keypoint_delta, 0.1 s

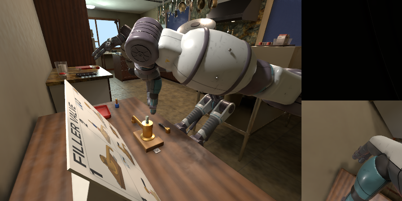R -327 41 941, -24 36 -90, -80 44 40, 119, tips 21 -14 152, 30 130 154, 6 130 155. L 6 217 472, 0 100 1, 2 1 -100, 50, tips 21 -23 153, 34 -93 154, 9 -94 155. Camera 375, 0 39 92, 100 1 0

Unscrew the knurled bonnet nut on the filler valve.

R500501500500499500500499500 L482507492482499505524500490t500500500i500501500
